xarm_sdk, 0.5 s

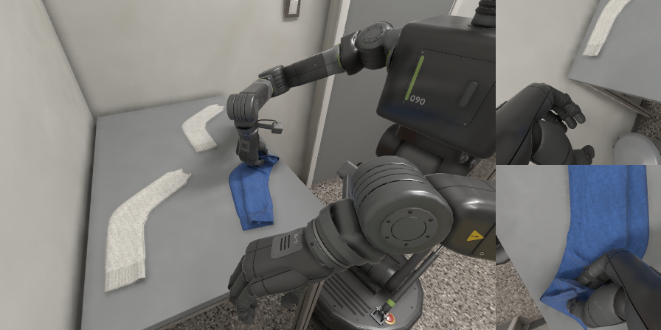R 345 -312 220, -74 -26 -62, 58 20 -79, 0, tips 15 40 124, 21 56 126, 4 54 126, -13 53 121, -28 55 109. L 644 91 339, 12 13 -98, -71 70 0, 31, tips 15 -24 124, 21 -70 125, 4 -70 125, -12 -70 122, -27 -72 109. Base. Camera 760 209 707, -44 -65 -62, -83 56 0
right.set_servo_cartesian([345.2, -312.4, 219.9, -128.0, 0.0, 109.3])
right.set_gripper_position(2)
right.move_thumb(15.1, 39.6, 124.4)
right.move_index(21.3, 55.8, 126.1)
right.move_middle(4.1, 53.8, 125.6)
right.move_ring(-12.5, 53.1, 121.4)
right.move_little(-28.1, 55.4, 109.4)
left.set_servo_cartesian([644.1, 91.2, 338.9, 179.9, 10.1, -134.7])
left.set_gripper_position(277)
left.move_thumb(15.1, -23.7, 124.0)
left.move_index(20.6, -69.7, 125.4)
left.move_middle(4.2, -70.3, 124.9)
left.move_ring(-12.3, -70.3, 121.9)
left.move_little(-27.2, -71.9, 109.3)
base.move(0.0, 0.0, 0.0)

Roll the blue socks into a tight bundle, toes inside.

right.set_servo_cartesian([383.8, -299.3, 233.5, -128.5, -0.1, 109.2])
right.set_gripper_position(194)
right.move_thumb(14.8, 28.4, 124.4)
right.move_index(21.0, 64.6, 124.9)
right.move_middle(4.3, 65.1, 125.0)
right.move_ring(-12.5, 65.7, 121.4)
right.move_little(-27.2, 65.6, 109.4)
left.set_servo_cartesian([644.1, 91.1, 339.0, 179.9, 10.1, -134.7])
left.move_thumb(15.2, -23.6, 124.0)
left.move_middle(4.2, -70.4, 124.9)
left.move_ring(-12.3, -70.4, 121.9)
left.move_little(-27.2, -72.1, 109.4)
